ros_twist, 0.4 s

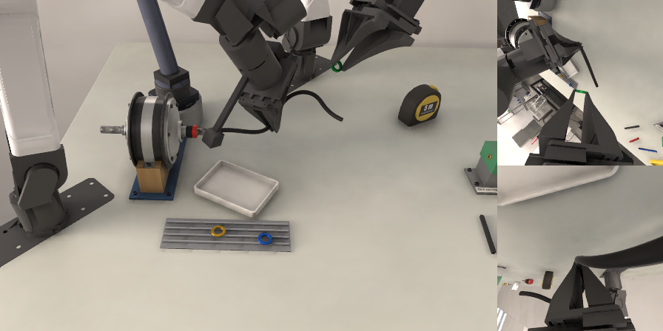R 186 63 42, 3 55 -84, -98 -15 -14, 6. L 259 128 167, -10 -60 -80, 60 60 -53, 19. Camera 586 -431 491, -52 56 -65, 73 68 0

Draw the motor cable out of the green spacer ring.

right_twist: {linear: {x: 0.037, y: -0.024, z: -0.037}, angular: {x: -0.19, y: 0.07, z: -0.46}}
right_gripper: {position: 0.003}
left_twist: {linear: {x: 0.000, y: 0.000, z: 0.000}, angular: {x: 0.00, y: 0.00, z: 0.00}}
left_gripper: {position: 0.009}
